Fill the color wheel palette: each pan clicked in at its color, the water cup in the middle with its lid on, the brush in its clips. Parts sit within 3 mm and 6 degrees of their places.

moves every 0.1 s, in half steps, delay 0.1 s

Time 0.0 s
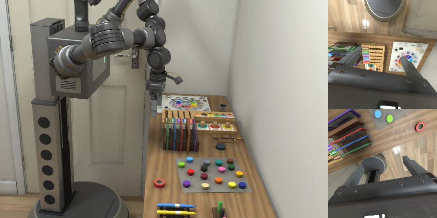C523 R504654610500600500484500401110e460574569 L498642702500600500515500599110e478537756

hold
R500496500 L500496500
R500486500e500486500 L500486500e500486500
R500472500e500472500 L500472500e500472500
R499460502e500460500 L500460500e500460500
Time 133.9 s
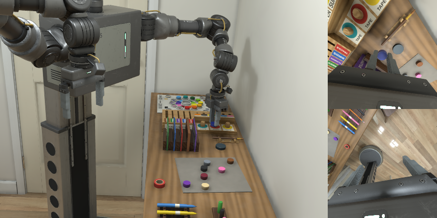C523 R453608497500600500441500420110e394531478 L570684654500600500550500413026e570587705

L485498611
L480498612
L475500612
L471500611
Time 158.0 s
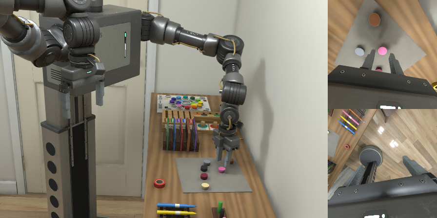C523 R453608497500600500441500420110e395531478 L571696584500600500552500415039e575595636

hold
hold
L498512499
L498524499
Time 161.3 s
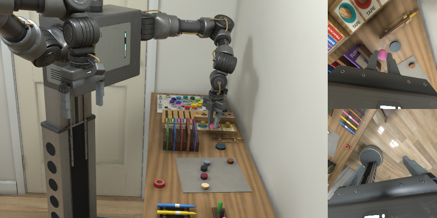C523 R453608497500600500441500420110e395531478 L568684648500600500568500427025e573585698

L502500610501490498500
L495500610501490498500
L488500610500492500500
L480500608500492500500
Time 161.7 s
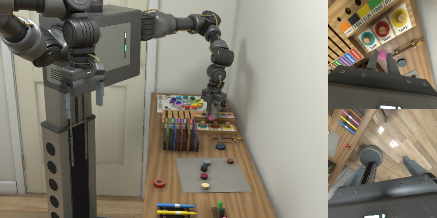C523 R453608497500600500441500420110e395531478 L568684671500600500573500432025e560585720

L474500606500490500500
L468500605502490501500
L462500603502490501500e403498569
L455500599500490500500e394504564
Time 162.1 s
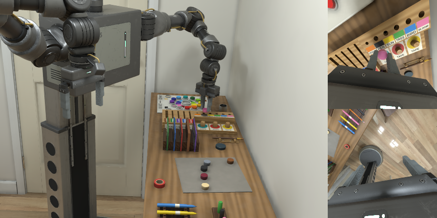C523 R453608497500600500441500420110e395531478 L563684693500600500577500437025e542584738

L447500597500490500500
L440500592500492500500
L437498590501492498500
L435498586501490498500e387490534
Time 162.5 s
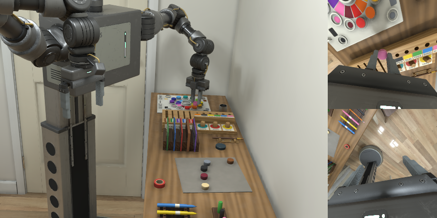C523 R453608497500600500441500420110e395531478 L552684713500600500581500442025e520584751

L433500585500490500500e387492526
L432500587502490501500e394490519
L435502586502492501500
L437512583500492500500
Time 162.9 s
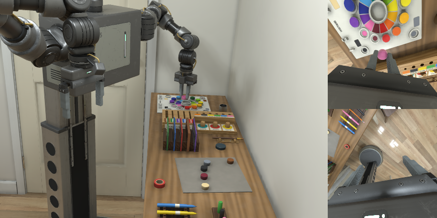C523 R453608497500600500441500420110e395531478 L538684732500600500585500448025e496581757

L442524575500492500500
Re500500500 L462540549500494500500e458520500
L484550523502496501500e488534500
L499544506
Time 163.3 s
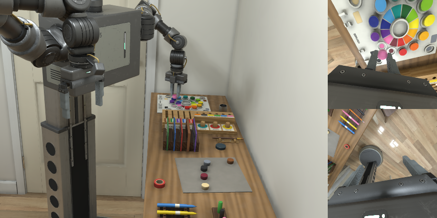C523 R453608497500600500441500420110e394531478 L528692745500600500588500452025e482584757

L502528501
L501514498
L498506499
hold
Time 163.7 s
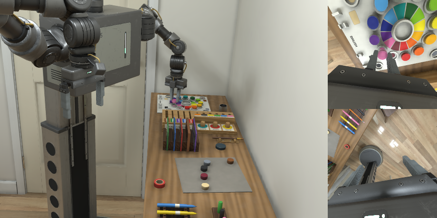C523 R453608497500600500441500420110e394531478 L528696745499600500588501452025e484586757

L500502500498500499500
L500502500
L500500500
L500500500
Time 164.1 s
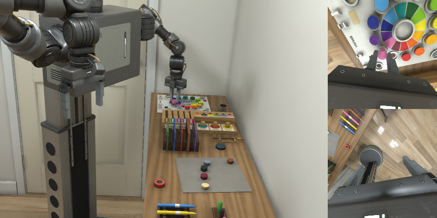C523 R453608497500600500441500420110e394531478 L528697745500600500588500452025e483586757

L500506500
L500514500
L500520500
L500520500
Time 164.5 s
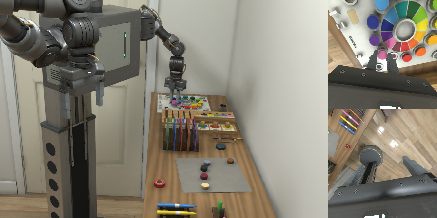C523 R453608497500600500441500420110e395531478 L528699745500600500588500452025e484588757

L500518500
L501518498
L500518500
L500522500
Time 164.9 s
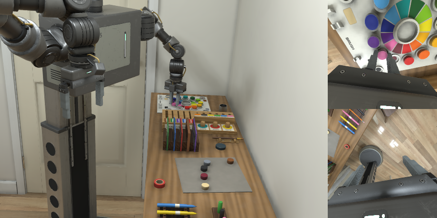C523 R453608497500600500441500420110e395531478 L528702745500600500588500452025e485590757

hold
hold
L500512500
L500504500
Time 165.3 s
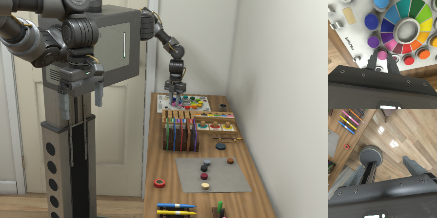C523 R453608496500600500441500420110e395531478 L528702745500600500588500452026e485590757

L500502500
hold
hold
L500500500
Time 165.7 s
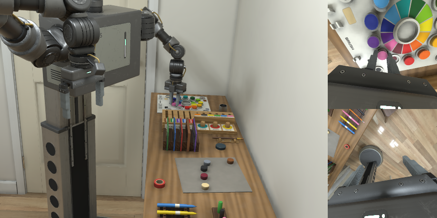C523 R453608497500600500441500420110e394531478 L528702745500600500588500452026e485590757

L500496500
hold
hold
hold
L500494500e493500500
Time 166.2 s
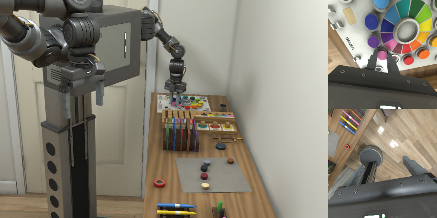C523 R453608497500600500441500420110e394531478 L528702745500600500588500452026e485589757

L500492500e493498500
L500494500e496500500
hold
L500504500
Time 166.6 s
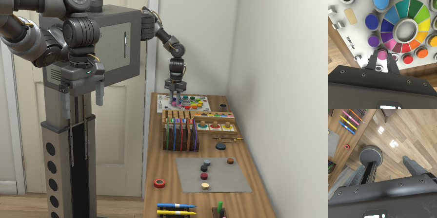C523 R453608497500600500441500420110e395531478 L528700745500600500588500452026e484589757

L500508500
L500506500
hold
hold
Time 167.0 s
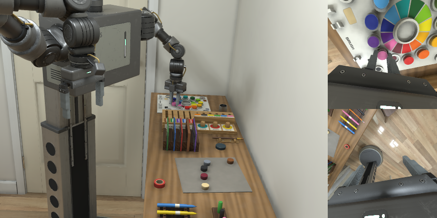C523 R453608497500600500441500420110e395531478 L528701745500600500588500452026e484590757

L500500500500500500514
hold
hold
hold
L500498500
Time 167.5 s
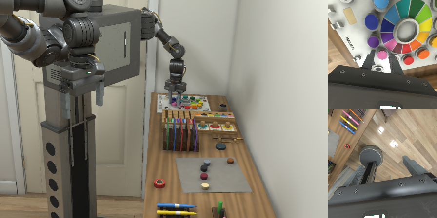C523 R453608497500600500441500420110e395531478 L528702745500600500588500452040e484590757

L500492500
L498486499
L498484499
L500484500
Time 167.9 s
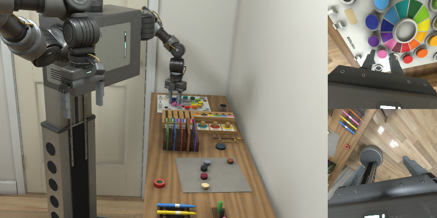C523 R453608497500600500441500420110e395531478 L528700745500600500588500452040e484589757

hold
hold
hold
L500500500500500500473
hold
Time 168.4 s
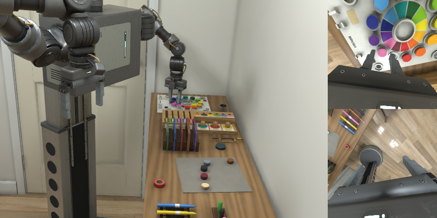C523 R453608497500600500441500420110e395531478 L528698745500600500588500452040e484587757

hold
hold
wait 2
L500502500
L500506500
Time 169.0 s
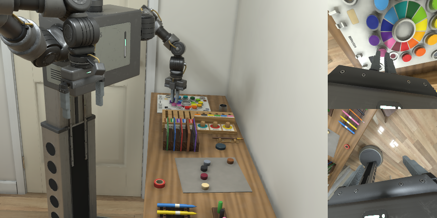C523 R453608497500600500441500420110e395531478 L528698745500600500588500452013e484587757

L500510500
L500510500
L500506500
hold
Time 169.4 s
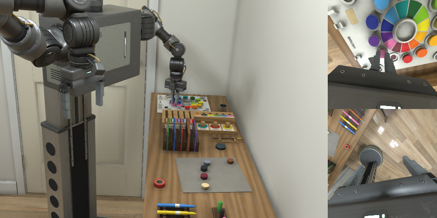C523 R453608497500600500441500420110e395531478 L528700745500600500588500452013e484588757

hold
L498508499
L500514500
L500522500
L500526500
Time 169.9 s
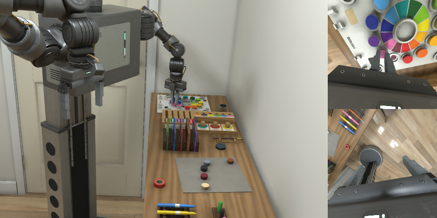C523 R453608496500600500441500420110e395531478 L528700745500600500588500452013e484589757

hold
L500524500
L500514500
L498506499
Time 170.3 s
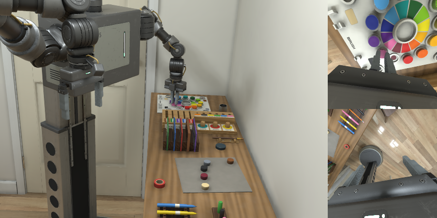C523 R453608496500600500441500420110e395531478 L528700745500600500588500452013e484589757

L498504499
hold
hold
hold
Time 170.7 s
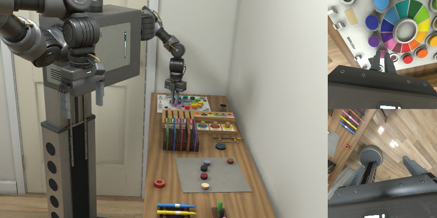C523 R453608497500600500441500420110e395531478 L528700745500600500588500452013e484589757

L500498500
L500490500
L501478498
L499464497500500500527e490480501
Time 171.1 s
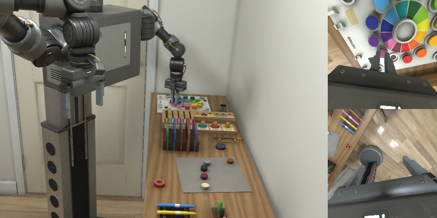C523 R453608497500600500441500420110e395531478 L528699745500600500588500452013e484588757

L501440494e487464502
L509420485e493452503
Re500498500 L530422460e521456501
L549438436e552470499
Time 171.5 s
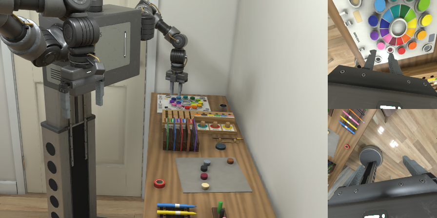C523 R453608497500600500441500420110e395530478 L530684742500600500588500452040e483578757

L564456420e578492496
L569472411
L570484409
L570488409
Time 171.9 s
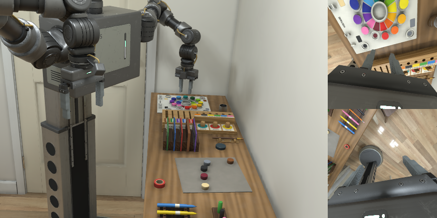C523 R453608497500600500441500420110e394531478 L542677726500600500588500452040e496577757

L569496408
L567498407
L562500404
L555500400
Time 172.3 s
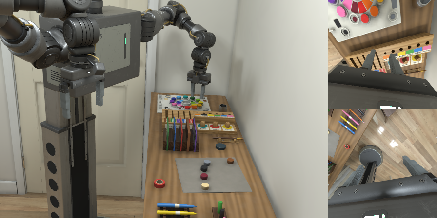C523 R453608497500600500441500420110e394531478 L556676707500600500588500452040e520579751

L544500395
L536500393
L529500389e600514423
L525500388e597510416
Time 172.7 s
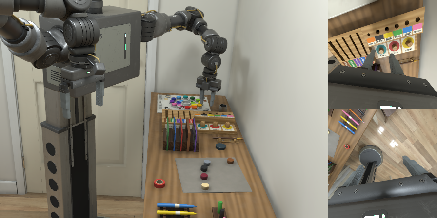C523 R453608497500600500441500420110e394531478 L565676684500600500588500452040e542583738

L520500388e589508409
L516500390e582506402
L506500388
L497500387
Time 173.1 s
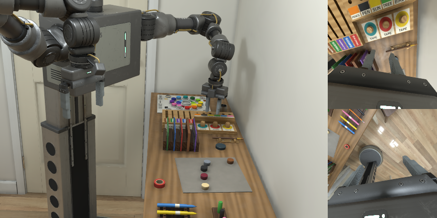C523 R453608497500600500441500420110e395531478 L568676661500600500588500452040e561585719

L484500389e562494385
L476500386e557482378
L472498390e547480376
L467498390e536492374
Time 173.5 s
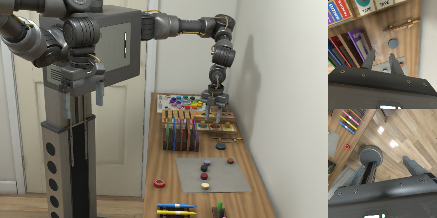C523 R453608497500600500441500420110e394531478 L564676634500600500588500452040e576583688

L463498392e525498372
L458500394e517492367
L455502394e508484366
L457502395e499492370
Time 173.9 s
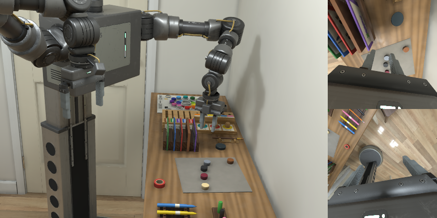C523 R453608497500600500441500420110e395531478 L556676615500600500588500452040e580582668

L466504392e491500379
L480510391
L496516389
L508522392
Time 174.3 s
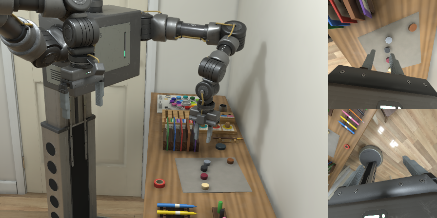C523 R453608497500600500441500420110e395531478 L550678592500600500588500452040e577581642

L513536400500502500500
L514550412
L509562444
L507564478
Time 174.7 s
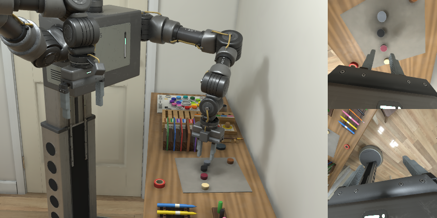C523 R453608497500600500441500420110e394531478 L552686572499600501588501452040e571587624

L503552499
L502532504
L501516503
L500508500
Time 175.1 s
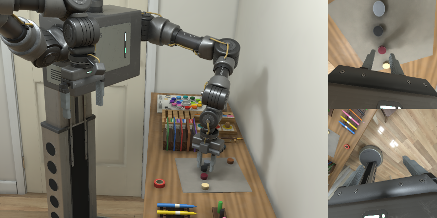C523 R453608497500600500441500420110e394531478 L553695571500600500588501452040e569595620

L500504500
hold
hold
hold
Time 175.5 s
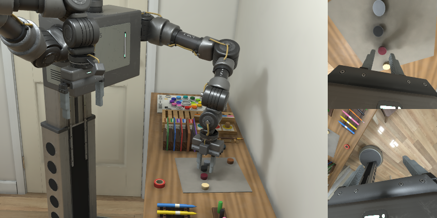C523 R453608497500600500441500420110e394531478 L552696571500600500587500452040e569596621

hold
L500512500
L499524502
L499530502
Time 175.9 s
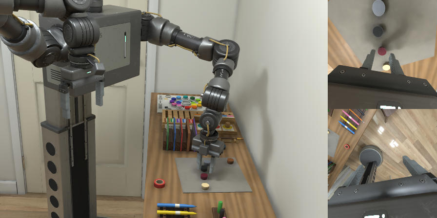C523 R453608497500600500441500420110e394531478 L552698571500600500587500452040e568597621

L499528502
L500520500
L500512500
hold
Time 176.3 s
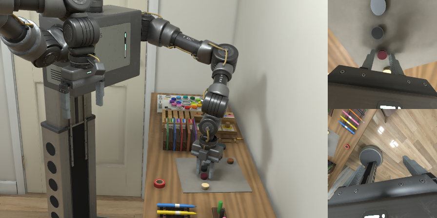C523 R453608497500600500441500420110e394531478 L553703571500600500588500452040e567601620

hold
L500500500
L500500500500500500460
hold
hold
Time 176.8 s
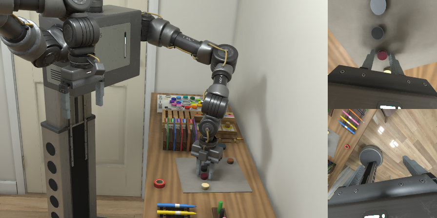C523 R453608497500600500441500420110e394531478 L552703571500600500587500452037e567601620

hold
hold
hold
L500486500
L499468502
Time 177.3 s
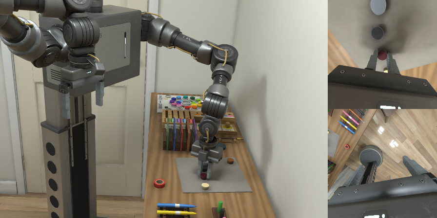C523 R453608497500600500441500420110e394531478 L552703571500600500587500452025e567601620

L499442506500496500500
L499422516500492500500
L495416542500488500500
L493424568500484500500
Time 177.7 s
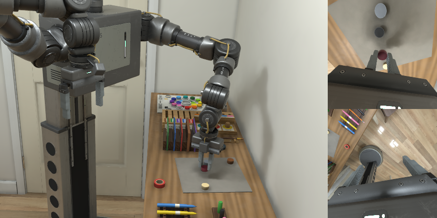C523 R453608497500600500441500420110e394531478 L552692572500600500589500454025e570594623

L492438589500484500500e531452576
L493450599502484501500e526442575
L498460605502482501500e523450585
L509470607501482503500e518464600
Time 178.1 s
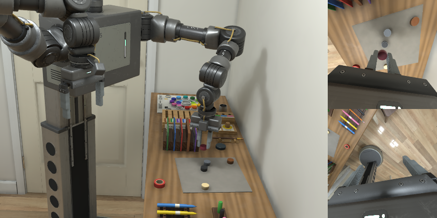C523 R453608497500600500441500420110e394531478 L551679589501600500593499464025e576584637

L523480606501482503500e513484612
L532492607502484501500e509494618
L540496607500484500500e499494619
L541500605500482500500
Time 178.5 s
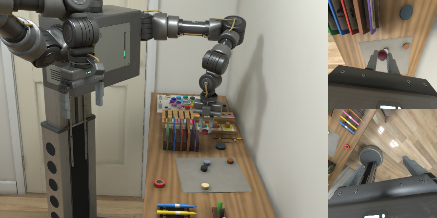C523 R453608497500600500441500420110e395530478 L556674614500600500597500478025e580578667

L539500604500482500500
L533500605503484499500
L531500606501484498500
L528500607500484500500
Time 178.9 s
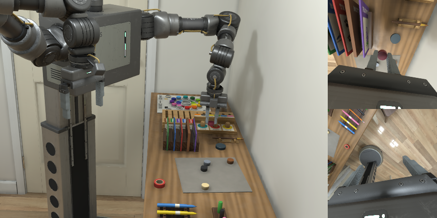C523 R453608497500600500441500420110e395530478 L564674633500600500599500489025e577579686

L520500609500482500500
L512500609500482500500
L501500609500484500500
L494500609502484501500
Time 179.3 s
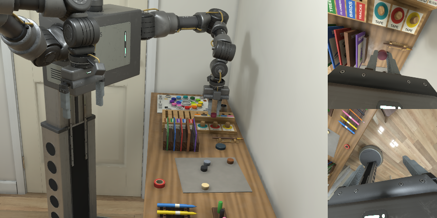C523 R453608497500600500441500420110e395530478 L568674656500600499600500501025e566580711

L488500610503484499500
L485500611501482498500
L477500608500482500500
L470500606500484500500
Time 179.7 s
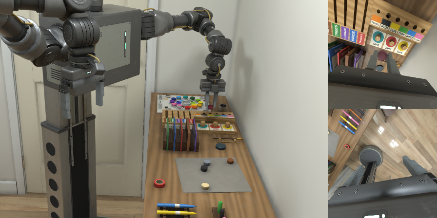C523 R453608497500600500441500420110e395530478 L566674682500600500599500515025e544583737

L462500603500484500500
L454500601500482500500e396490560
L447500597502482501500e404470549
L443502596503484499500e400466539
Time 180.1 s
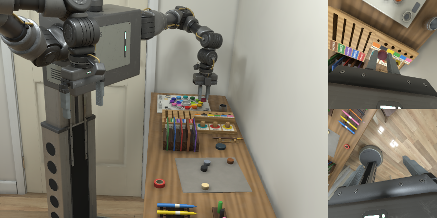C523 R453608497500600500441500420110e395531478 L559674701500600499597500526025e527583747

L442506593501484498500e396474534
L439512591500484500500e396488527
L439520587500482500500e403496520
L438532584500482500500
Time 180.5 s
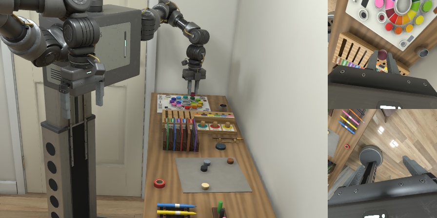C523 R453608497500600500441500420110e395531478 L547675721500600500593500537025e506578755

L446550575500484500500
L456564560500486500500
Re501500498 L476568535500488500500e480536502
L492562514503492499500
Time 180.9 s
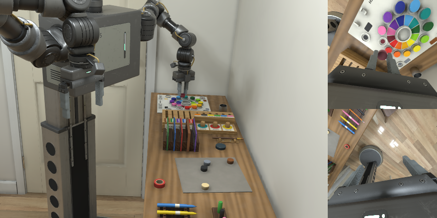C523 R453608497500600500441500420110e394531478 L536685737500600499588500548025e492579757

L499546502
L500528500500500500500
L499514497
L498508499
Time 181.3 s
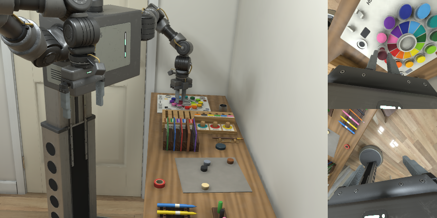C523 R453608497500600500441500420110e395531478 L535695738500600500586500551025e492585757

hold
hold
hold
L502508501
